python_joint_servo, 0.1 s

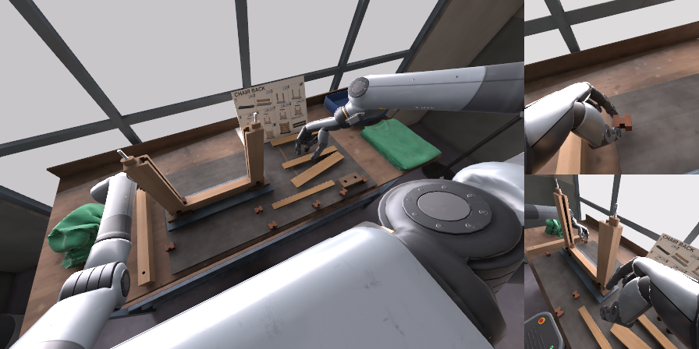R joints 64 116 -82 125 139 -40 -22, 416 -326 305, -27 34 -90, 88 48 -8, 18, tips 17 23 123, 26 70 125, 6 44 75, -13 41 66. L joints 32 13 -2 52 34 -49 9, 688 239 47, -5 -42 -91, -99 -11 11, 6, tips 16 -31 123, 25 -62 124, 6 -45 63, -13 -42 57. Torso joints 798. Base. Head -24 55. Camera 116 -29 742, 52 -23 -82, -41 -91 0
right.servo_j([1.115, 2.029, -1.423, 2.181, 2.428, -0.703, -0.390])
right.gripper.move(0.018)
right.move_thumb(0.017, 0.023, 0.123)
right.move_index(0.026, 0.070, 0.125)
right.move_middle(0.006, 0.044, 0.075)
right.move_ring(-0.013, 0.041, 0.066)
left.servo_j([0.557, 0.229, -0.031, 0.902, 0.592, -0.857, 0.163])
left.gripper.move(0.006)
left.move_thumb(0.016, -0.031, 0.123)
left.move_index(0.025, -0.062, 0.124)
left.move_middle(0.006, -0.045, 0.063)
left.move_ring(-0.013, -0.042, 0.057)
torso.move(0.798)
base.move(0.000, 0.000, 0.000)
head.move(-0.418, 0.960)

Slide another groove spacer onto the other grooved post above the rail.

right.move_middle(0.006, 0.044, 0.074)
right.move_ring(-0.013, 0.040, 0.066)
left.servo_j([0.536, 0.234, -0.026, 0.991, 0.569, -0.919, 0.201])
left.gripper.move(0.000)
left.move_thumb(0.020, -0.048, 0.118)
left.move_index(0.024, -0.045, 0.118)
left.move_ring(-0.013, -0.041, 0.058)
